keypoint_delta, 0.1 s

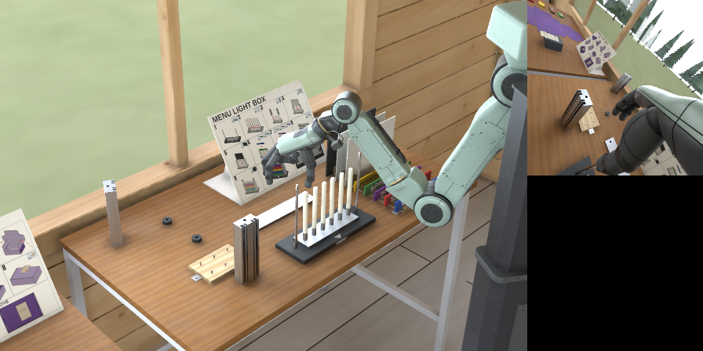R 64 1072 1743, -9 100 3, -99 -9 14, 83, tips 19 5 149, 31 108 150, 8 108 150, -14 49 80. Base. Camera 1344, 0 52 85, 100 1 0

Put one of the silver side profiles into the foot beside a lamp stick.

R473497481505501512494500478t500500500i500500500m500500500r500500500 B500500500
